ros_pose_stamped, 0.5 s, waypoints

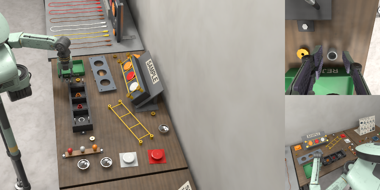R 530 115 31, -1 0 -100, -94 35 0, 42. Base. Camera -13 -1382 1423, 43 58 -70, 83 -55 6
pose: {position: {x: 0.5298, y: 0.1152, z: 0.0311}, orientation: {x: 0.571, y: -0.821, z: 0.000, w: 0.004}}
gripper: {position: 0.0421}
base: {forward: 0.0000, left: 0.0000, turn_left: 0.000}

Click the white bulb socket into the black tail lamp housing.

pose: {position: {x: 0.5298, y: 0.1151, z: 0.0310}, orientation: {x: 0.570, y: -0.821, z: 0.000, w: 0.004}}
gripper: {position: 0.0110}
